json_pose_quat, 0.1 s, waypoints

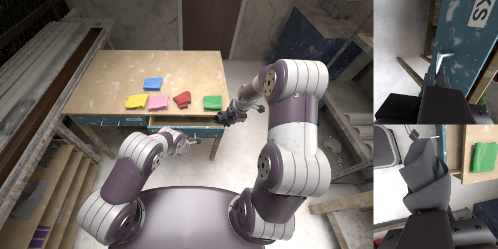R 486 -224 1012, 20 2 -98, 98 7 20, 17. L 545 17 730, 71 0 -71, 71 -1 71, 12. Base. Head 0 55. Camera 17 -1 1649, 57 0 -82, 0 -100 0
{"right": {"position": [0.486, -0.224, 1.012], "rotation": [0.068, 0.677, 0.729, 0.074], "gripper": 0.017}, "left": {"position": [0.545, 0.017, 0.730], "rotation": [0.269, 0.655, 0.652, 0.273], "gripper": 0.012}, "base": [0.000, 0.000, 0.000], "head": [-0.001, 0.961]}

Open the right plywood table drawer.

{"right": {"position": [0.485, -0.224, 1.012], "rotation": [0.069, 0.676, 0.730, 0.075], "gripper": 0.009}, "left": {"position": [0.526, 0.017, 0.731], "rotation": [0.266, 0.652, 0.655, 0.272], "gripper": 0.000}, "base": [-0.001, -0.001, 0.000], "head": [-0.003, 0.961]}
